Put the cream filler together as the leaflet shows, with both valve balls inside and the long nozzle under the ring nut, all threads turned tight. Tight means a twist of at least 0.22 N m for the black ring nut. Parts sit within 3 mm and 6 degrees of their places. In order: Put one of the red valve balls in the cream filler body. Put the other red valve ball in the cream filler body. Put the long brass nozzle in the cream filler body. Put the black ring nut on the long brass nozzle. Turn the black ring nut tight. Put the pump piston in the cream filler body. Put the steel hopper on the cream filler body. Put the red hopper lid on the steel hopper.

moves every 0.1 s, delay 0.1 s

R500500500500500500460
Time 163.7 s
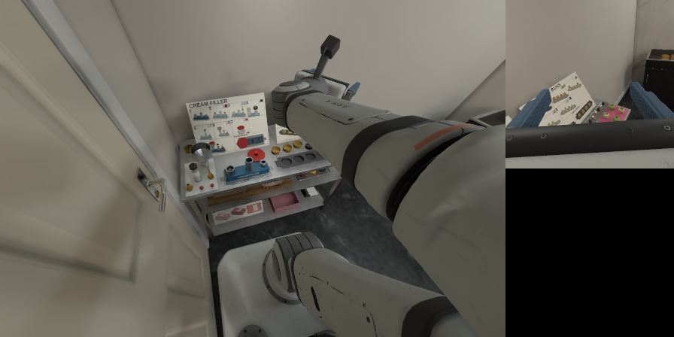C551 R552548369563512577577504437110e532522234

R493507505497498501460
R483519512492495502460
R473530518488493503460
R465536521485491503460
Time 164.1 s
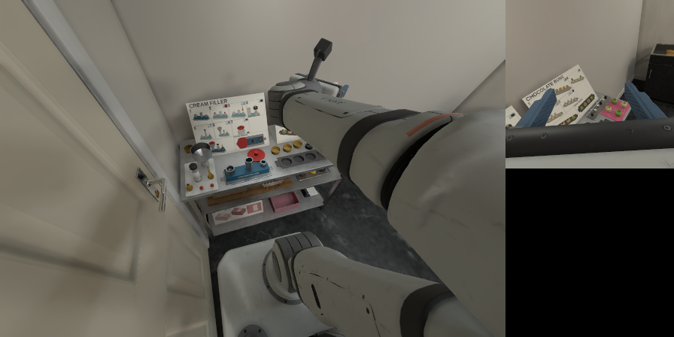C551 R547553372559519579580501440091e532521236

R460539519484489503460
R458540517484488503460
R458539513485488503468
R456539511485488503500
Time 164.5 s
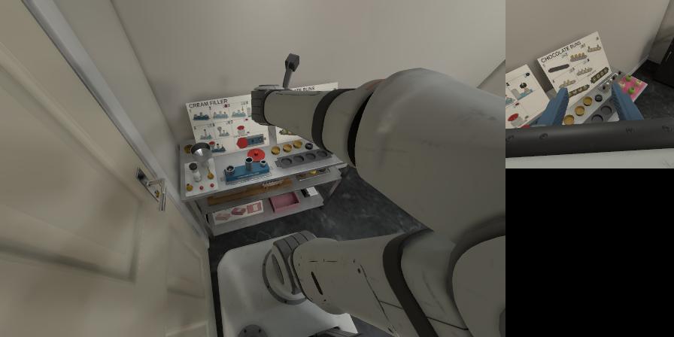C551 R531570380546539580588493453055e533517248

R455538508485488503500
R454537506486488503500
R454537503486488503500
R454537500486488503500
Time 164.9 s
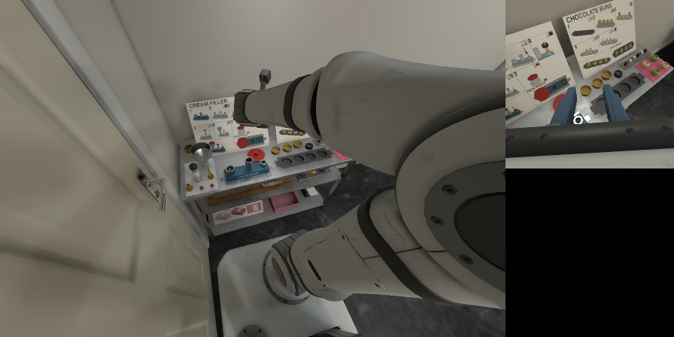C551 R512585383531557576595488471036e530515259

R453535497487488503500
R452535494488488503500
R453534492488488503500
R453534490488488503500
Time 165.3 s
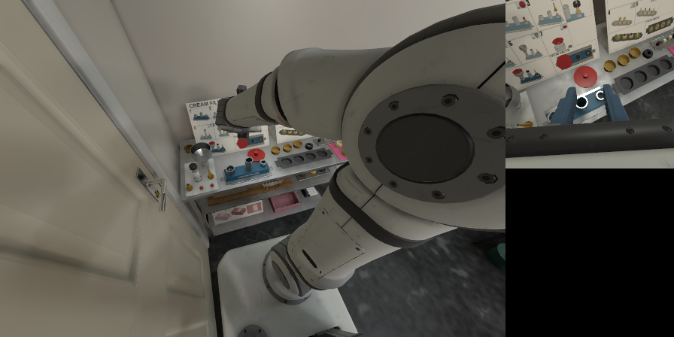C551 R492601382516571568599488489036e526514270

R453533488488488503500
R453532485489488503500
R454532483489488503500
R455531481490488503500
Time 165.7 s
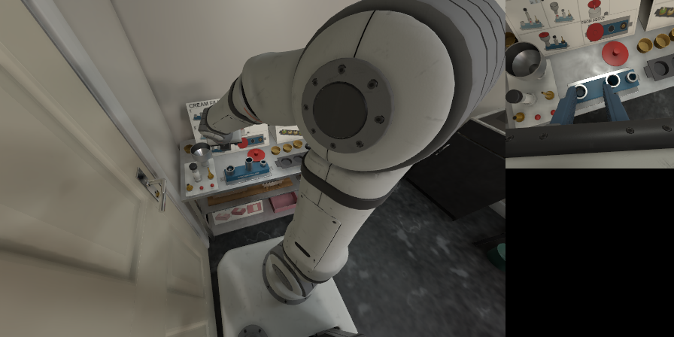C551 R472614376503582557599491508036e519514280

R455531480490488503500
R456530478491489503500
R462526479492490502500
R470521482493492502500
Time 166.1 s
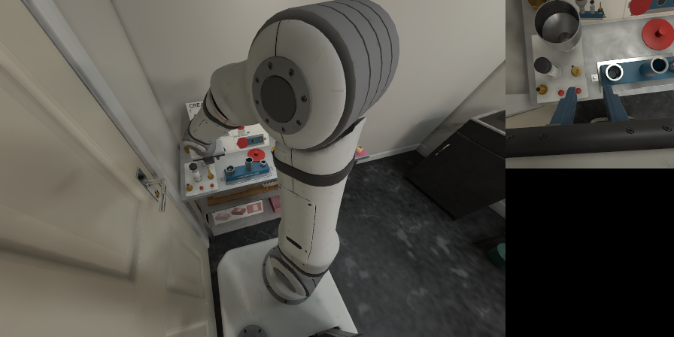C551 R453627368492589546597497524036e510516288

R481513489496495502500
R492506495498498501500
hold
hold
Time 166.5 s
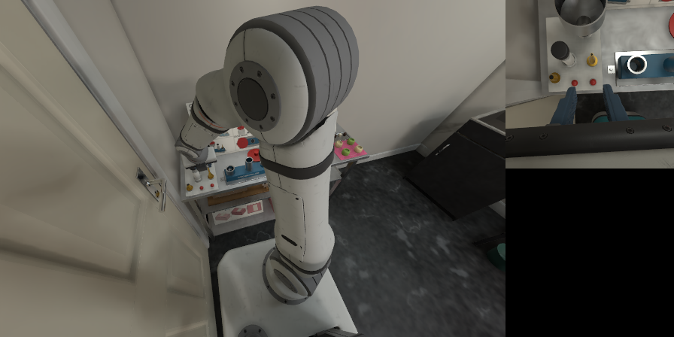C551 R446632364488591540595500530036e505517292

hold
R500501500
R500507500e501507500
R500515500e501516499
R501522500e501522500
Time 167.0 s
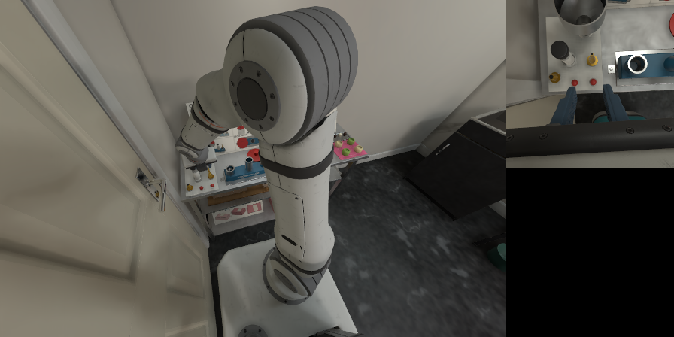C551 R446632364487591540595500530036e504517292

R500526500e498523502
R500526500e498522502
R500524500e499522501
R501521500e500522500
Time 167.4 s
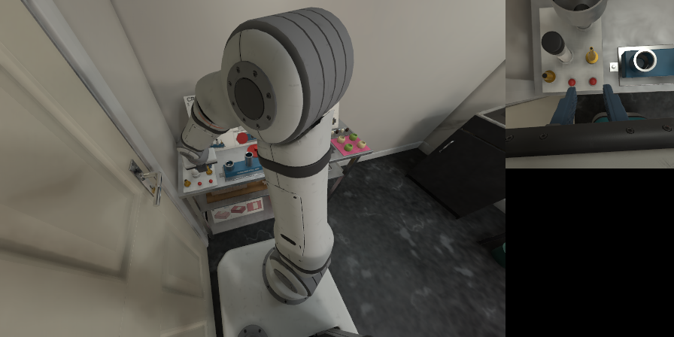C551 R447634364487591540595500530036e504518292

R500520500e501521499
R500520500e500521500
R500520500e500521500
R500521500e500521500
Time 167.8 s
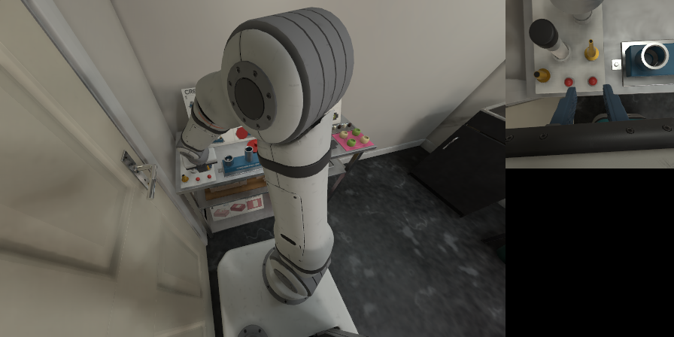C551 R447634364487591540595500530036e504518292

R500521500e500521500
R500516500e502520498
R500509500e504514497
R500502500
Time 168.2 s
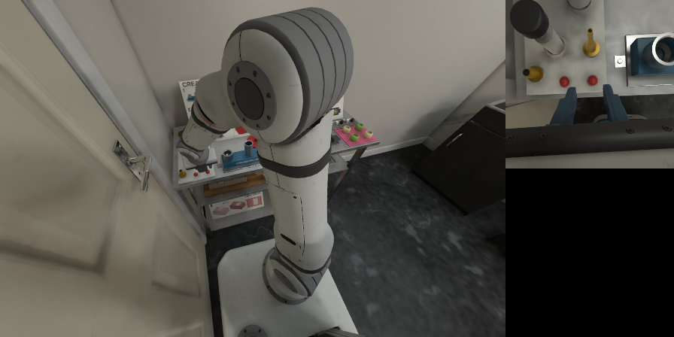C551 R447633364488591540595500530036e504518292

hold
hold
hold
R500502501
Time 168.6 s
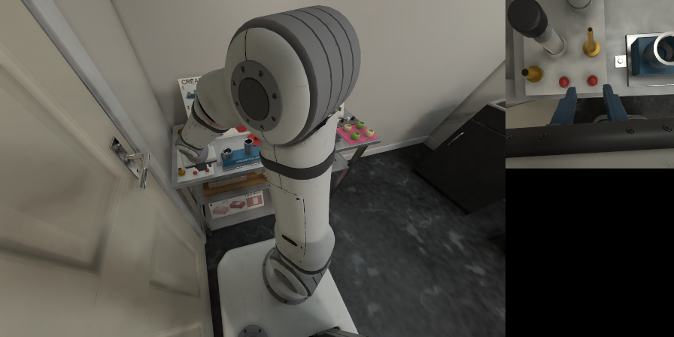C551 R447632364487591540595500530036e505517291

R500512506
R500522511
R500525512500501501500
R499521510
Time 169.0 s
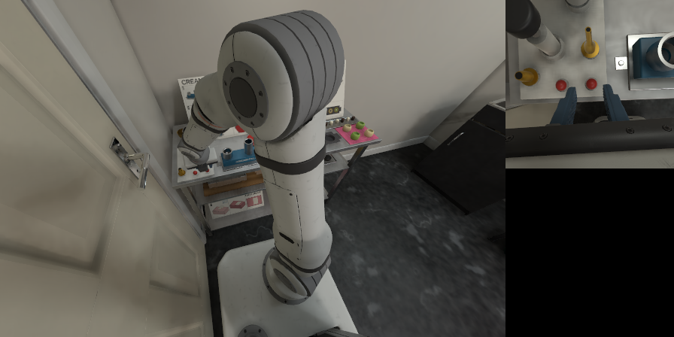C551 R447637366488591540595500530036e502519295

R498515507500500500500
R498510504
R499504502
hold
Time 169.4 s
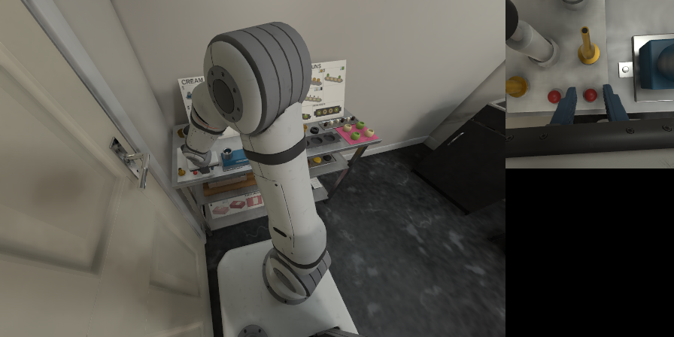C551 R446644370487591540595500530036e497521300

R500500500
hold
R500500500500500500479
hold
hold
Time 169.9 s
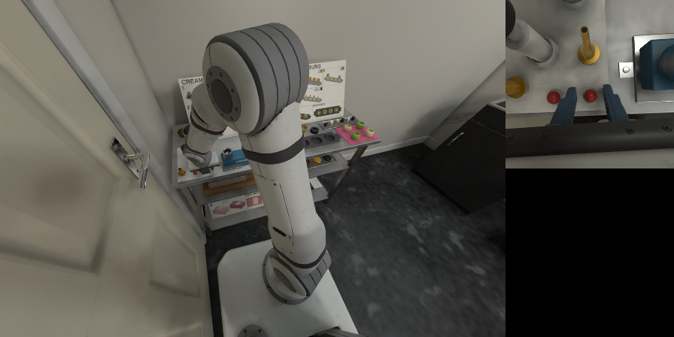C551 R446644370487591540595500530036e497522301

hold
hold
hold
R501498500
R502487500500502500500
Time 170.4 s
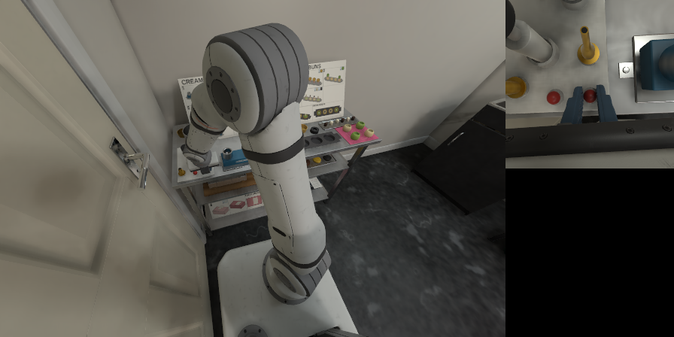C551 R446644370487591540595500530018e497522301

R504474502500504500500
R511466508500506500500
R520466514500507500500
R530473520500508500500
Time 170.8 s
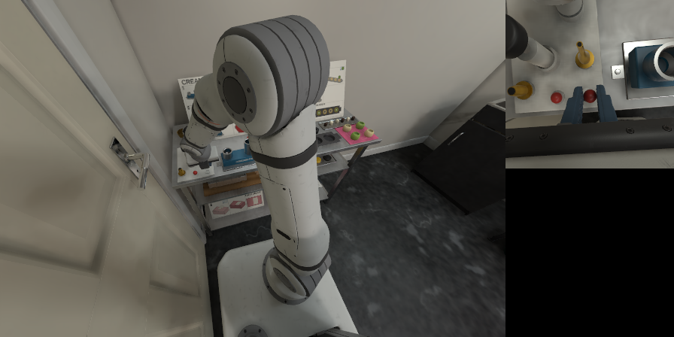C551 R448635371489591541597500525018e502519297

R535481524500507500500
R535490525500507500500
R532495522501506500500
R524502516501506500500
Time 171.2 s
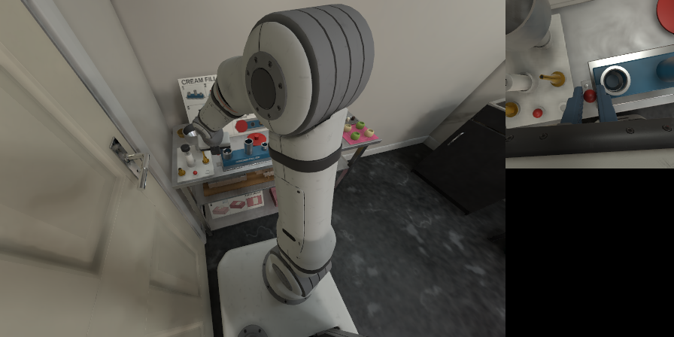C551 R462626380493591541599501515018e509517295

R515506510500505499500
R506506504500503499500
R502502501
hold
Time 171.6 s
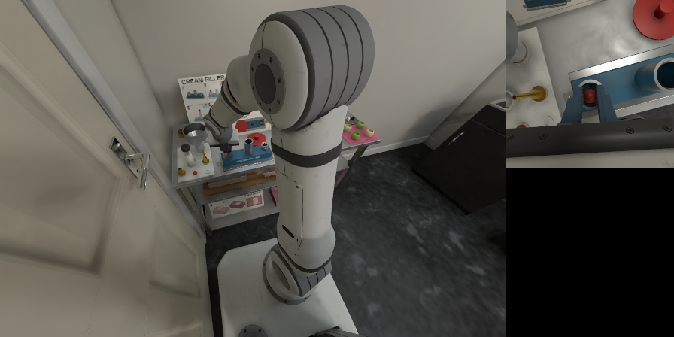C551 R469628385496591542600500508018e510518297

hold
R500500500500500500518
hold
hold
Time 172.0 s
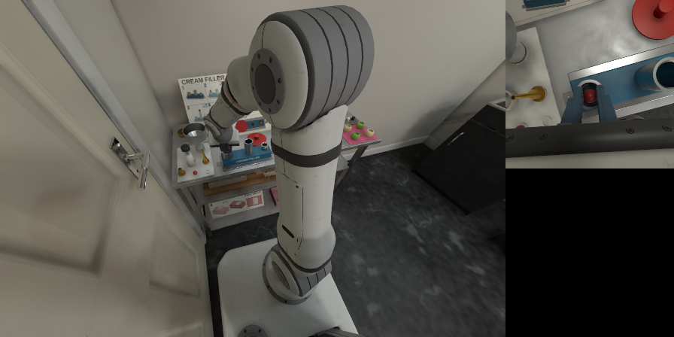C551 R469628385496591542600500508019e510518297

hold
hold
hold
R498499499
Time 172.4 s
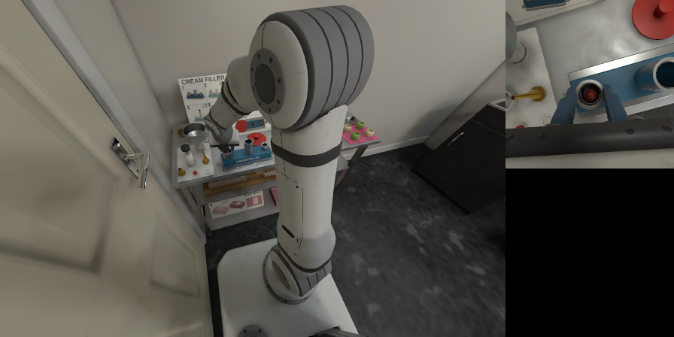C551 R469628385496591542600500508036e510518297

R490497491500495500500
R481495483500490500500
R471498476501489500500
R464503473500490500500
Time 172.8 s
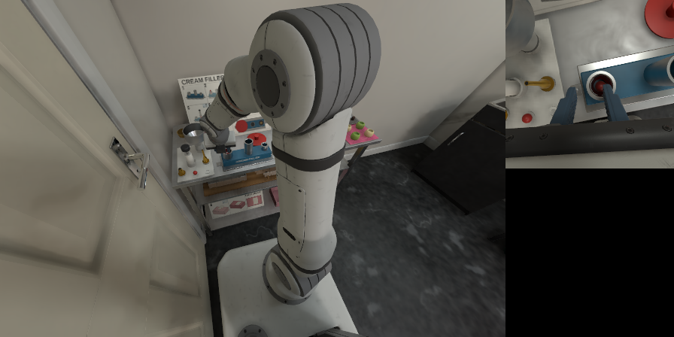C551 R464627381493590542599500517036e510517295

R460507472500491500500
R460509473500492501500
R461510474500492501500
R464509476500492500500
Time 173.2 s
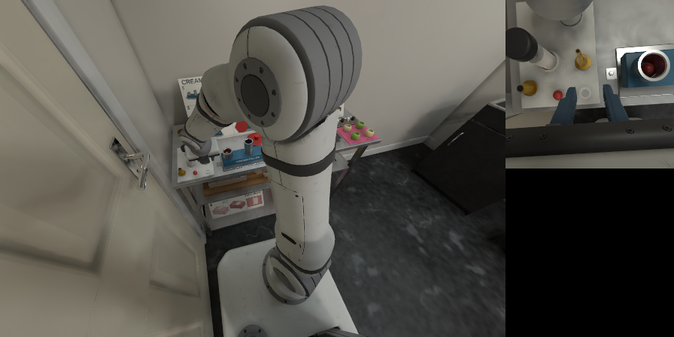C551 R447630369487590541596500529036e505517293

R471506480500493500500
R478505485499495501500
R488502492499497501500
hold
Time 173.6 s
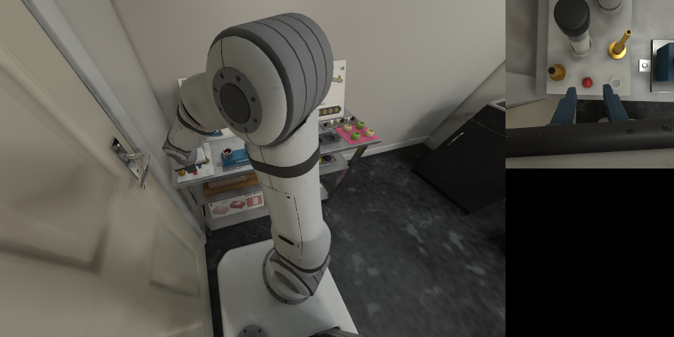C551 R436632362484590540593500537036e500519293

R500500500
hold
R500502501
R498511505
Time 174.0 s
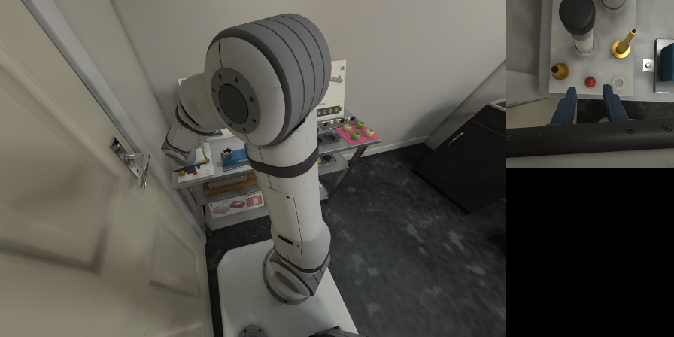C551 R435632361483590540593501538036e500519293

R496520509
R496524511
R497520509
R498514506
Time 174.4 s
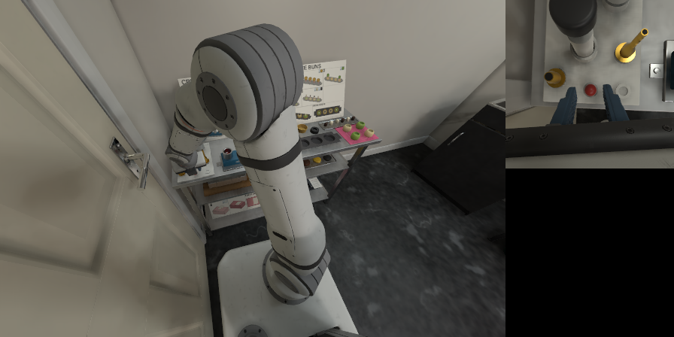C551 R434640365483590539593500538036e495521297

R498509504
hold
R500501500
R500500500
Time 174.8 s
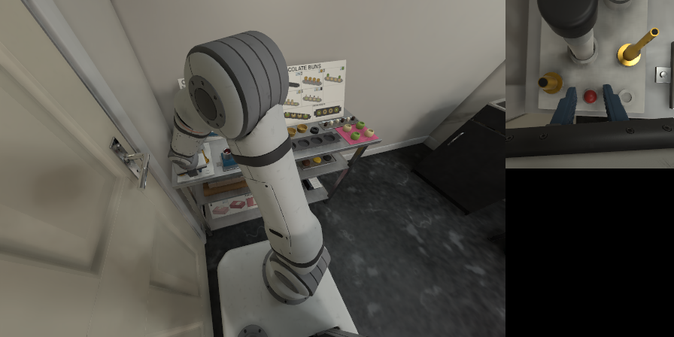C551 R433644366483590539593501538036e492523301

hold
R500500500500500500480
hold
hold
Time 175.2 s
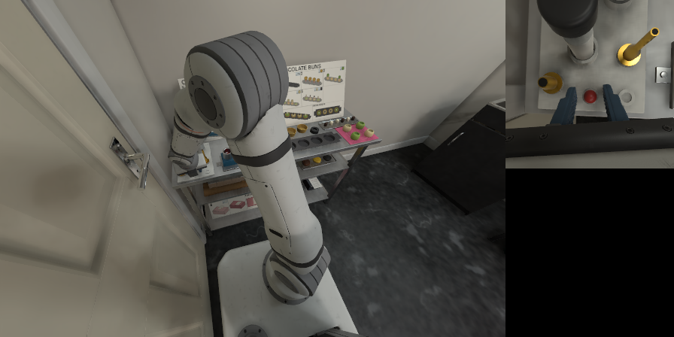C551 R433644366483590540593501538036e492523301

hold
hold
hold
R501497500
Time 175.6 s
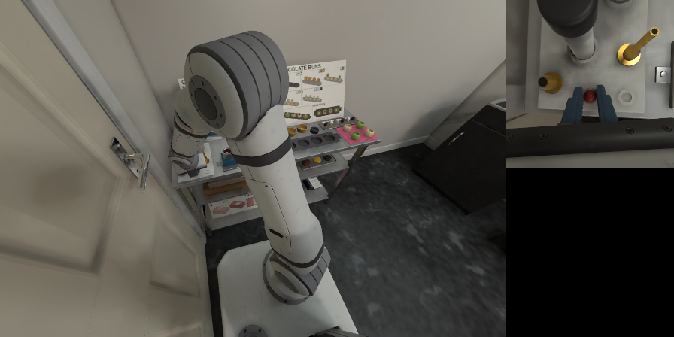C551 R433644366483590540593501538018e492523301

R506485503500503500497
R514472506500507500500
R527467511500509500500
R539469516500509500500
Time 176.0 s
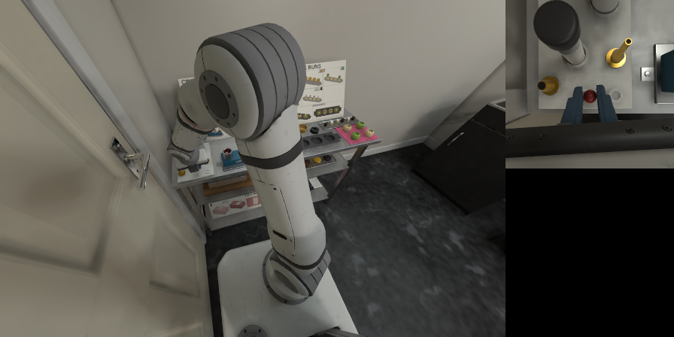C551 R437636368486590541595501532019e496521298

R546474519500509500500
R548477519500508500500
R549480520500508499500
R549480520500509499500
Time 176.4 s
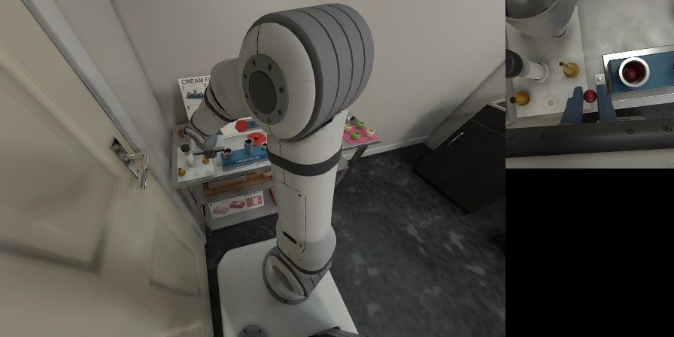C551 R457625376490590542598501520018e508517293

R549480520500509499500
R549479521500509499500
R550480521500509499500
R550480521501509500500
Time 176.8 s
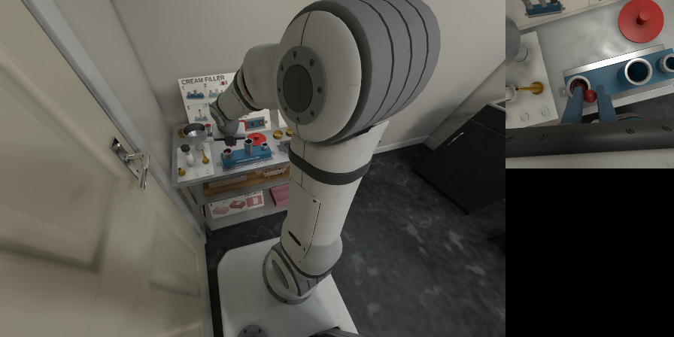C551 R477617384496591542600501508018e515515289

R550482520501510500500
R550485520500511499500
R549498520500512499500
R546514519500513499500
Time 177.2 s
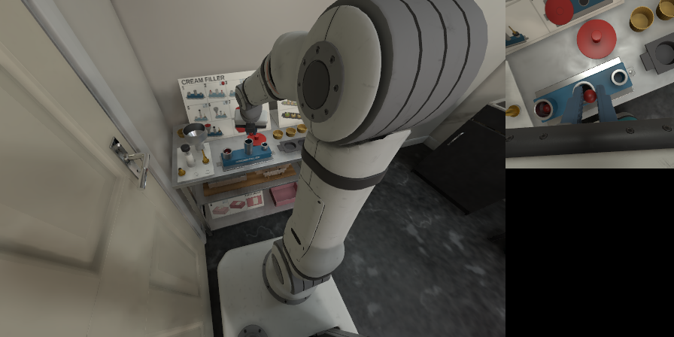C551 R498610392502590543600501493018e520515287

R534531514500513499500
R520541509500512499500
R509538504500509500500
R503528501500505500500
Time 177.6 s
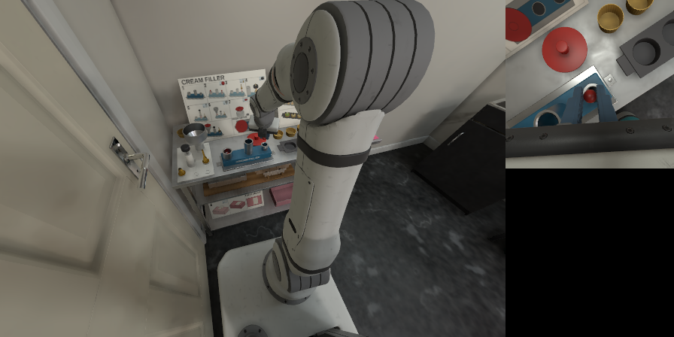C551 R511623397510591541597501476018e520516296

R501514500
hold
hold
hold
R500500499500501500522
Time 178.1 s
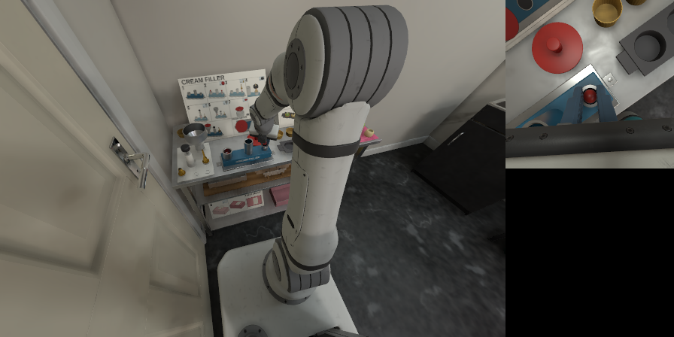C551 R511629397511591541596501473018e519518301

hold
R499500500500500500500
hold
hold
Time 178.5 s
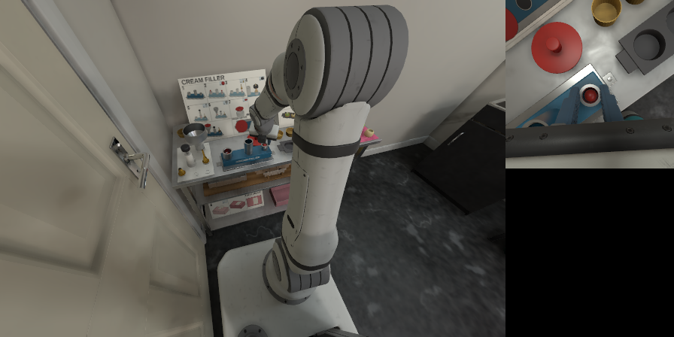C551 R511629397511591541596501472032e519518301

hold
R499491500500497500500
R496476499500493500500
R486465495501488500500
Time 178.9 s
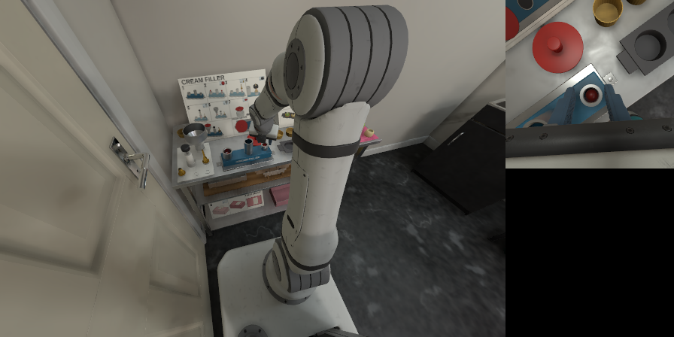C551 R511628397510591541597501474040e519518300

R472463490501484500500
R459472486500482500500
R452486482500483500500
R448499481500485500500
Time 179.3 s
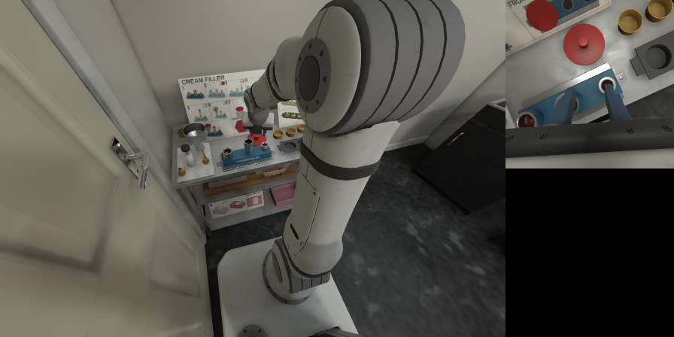C551 R500614394502590543600500495040e520515290

R447505480500487500500
R447508480500487500500
R447509480500487501500
R447510481500488501500
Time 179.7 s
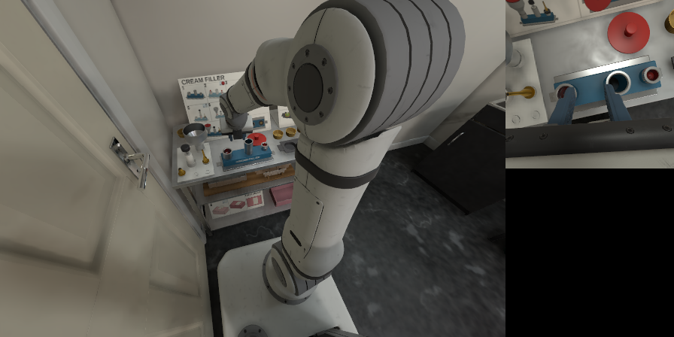C551 R479615386494590543599500515040e517515287

R447513482500488501500
R448518486500487501500
R452524491500485500500
R462528497500486500500
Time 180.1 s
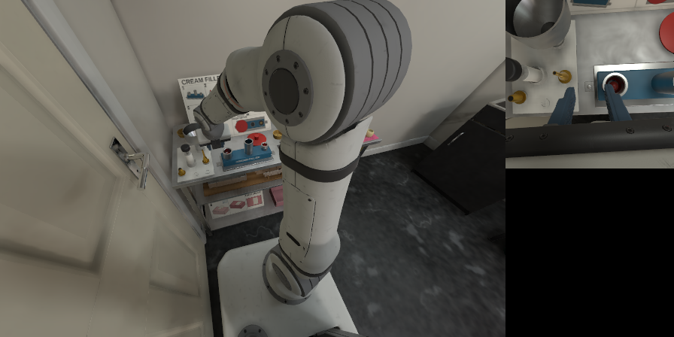C551 R457620379486590542595500533040e511516291

R475528503500488501500
R488520505500492501500
R496509503
R499502500
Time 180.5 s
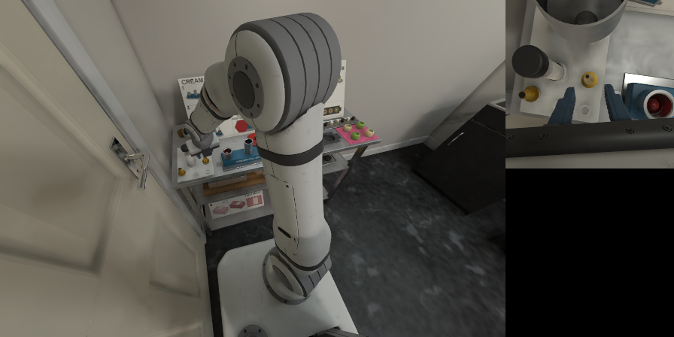C551 R445630379479590539588500548040e503519299

hold
hold
R497511505
R495521509
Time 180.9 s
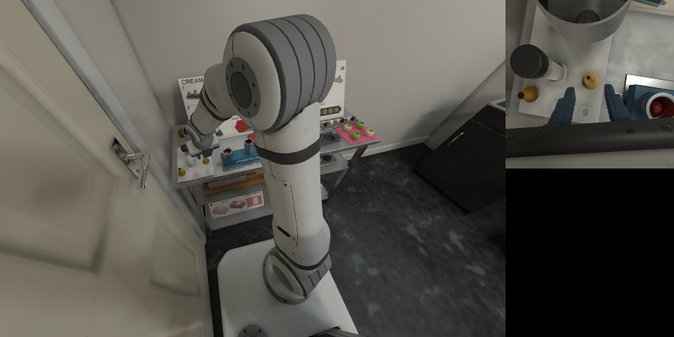C551 R445631379479590539587500549040e503520299

R494525510
R495520508
R497514506
R498509504
